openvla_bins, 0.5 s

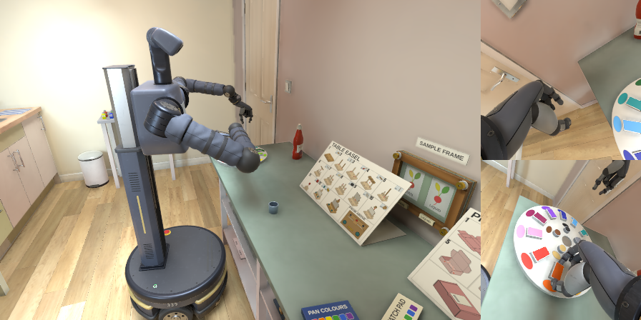R -15 -5 1417, 2 91 40, 17 -40 90, 20, tips 15 22 124, 15 70 125, 7 44 63, -10 42 56, -22 41 51. L 37 -247 1679, 2 91 41, -90 19 -38, 19, tips 16 -23 125, 15 -70 126, 7 -43 74, -10 -40 66, -21 -39 60. Base. Camera 604, -2 -91 -41

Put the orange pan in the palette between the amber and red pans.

129 120 122 128 129 129 79 127 112 130 127 145 131 128 128 129 128 128 128 128 128 128 128 128 128 128 128 128 51 128 128 128 128 128 128 128 128 128 128 128 128 128 128 128 128 128 128
